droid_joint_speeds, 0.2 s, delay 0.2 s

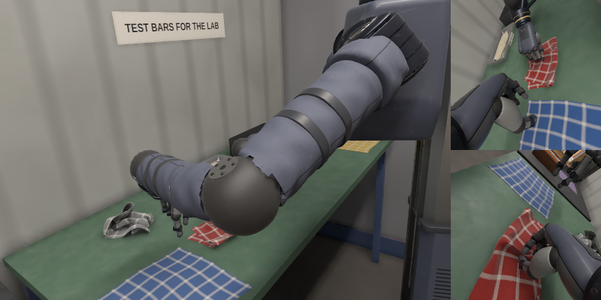R joints 27 31 -59 100 47 -52 -15, 428 -32 13, 0 0 -100, 40 92 0, 0, tips 17 37 120, 18 55 121, 6 43 70, -10 40 62, -21 39 56. L joints 52 50 -69 95 93 -56 -51, 492 171 112, 0 1 -100, -13 99 1, 22, tips 15 -21 124, 15 -72 126, 7 -44 74, -10 -40 66, -21 -39 59. Torso joints 809. Base. Camera 156 809 530, 29 -90 -31, -96 -28 -9

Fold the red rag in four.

[-0.01, 0.00, 0.00, 0.01, -0.01, 0.00, 0.00, 0.47, 0.000, -0.023, -0.003, -0.001, 0.008, 0.002, 0.000, -0.001, 0.007, 0.000, 0.000, 0.006, 0.000, 0.000, 0.000, 0.00, 0.00, 0.00, 0.01, 0.00, 0.00, 0.00, 0.77, 0.000, 0.000, 0.000, 0.000, 0.000, 0.000, 0.000, 0.000, 0.000, 0.000, 0.000, 0.000, 0.000, 0.000, 0.000, 0.000, 0.000, 0.000, 0.00]
